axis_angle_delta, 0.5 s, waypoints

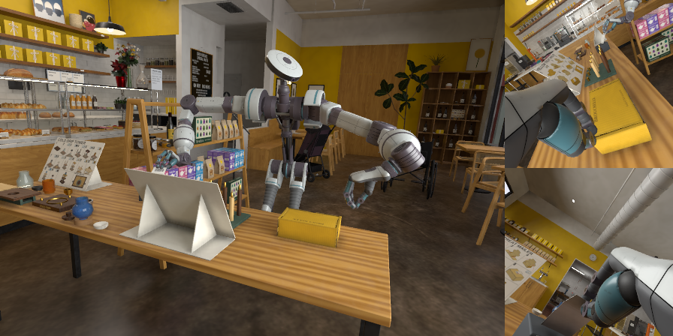R 585 -558 161, 89 1 -46, 46 0 89, 0, tips 21 47 153, 29 62 155, 6 66 154. L 790 493 179, -3 -18 -98, -19 97 -17, 0, tips 21 -50 153, 30 -65 154, 6 -63 154. Base. Camera 1951 506 530, -92 -34 -21, -36 93 4

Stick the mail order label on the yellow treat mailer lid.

right position: 0.9 5.3 6.1; rotation: 0.28 -0.84 0.47 0.2; thumb: 0.1 0.7 -0.2; index: 0.0 -0.5 -0.2; middle: 0.0 -0.2 -0.1
left position: 0.0 0.0 0.0; thumb: 0.1 -0.3 0.0; index: -0.1 0.3 -0.1; middle: 0.0 0.0 0.0
base: 0.0 0.0 0.0
